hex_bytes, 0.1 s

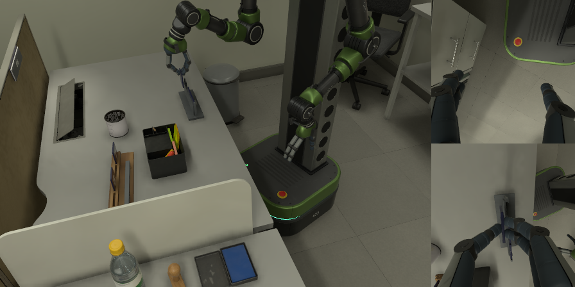R -179 762 1348, 7 100 2, 96 -8 27, 0, tips 0 -9 145, 12 8 147, -12 8 146. L 297 1044 1142, -14 98 -10, 79 17 59, 126, tips 0 75 145, 12 -74 147, -12 -74 147. Base. Camera 1649, -3 65 76, 100 5 0

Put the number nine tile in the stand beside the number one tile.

80081D80280A8297E7FFF800800800800800800800800800800800800800800800000800800800800800800800800800800800800
